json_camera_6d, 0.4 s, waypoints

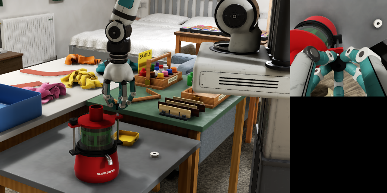R -91 28 1457, -2 95 31, 88 17 -44, 20, tips 0 -18 146, 17 -6 146, 10 14 146, -11 15 147, -18 -6 146. Base. Camera 712, 3 -95 -31
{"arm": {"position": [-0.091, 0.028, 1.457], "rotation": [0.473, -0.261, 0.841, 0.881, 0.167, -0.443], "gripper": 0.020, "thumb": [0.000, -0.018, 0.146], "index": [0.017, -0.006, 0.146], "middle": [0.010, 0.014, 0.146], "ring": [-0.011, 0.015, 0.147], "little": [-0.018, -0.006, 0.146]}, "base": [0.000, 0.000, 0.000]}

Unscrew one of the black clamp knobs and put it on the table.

{"arm": {"position": [-0.061, 0.033, 1.510], "rotation": [0.867, -0.135, 0.480, 0.498, 0.278, -0.821], "gripper": 0.006, "thumb": [0.000, 0.001, 0.134], "index": [-0.009, 0.002, 0.128], "middle": [-0.006, -0.008, 0.127], "ring": [0.007, -0.009, 0.127], "little": [0.008, 0.004, 0.128]}, "base": [0.000, 0.000, 0.000]}
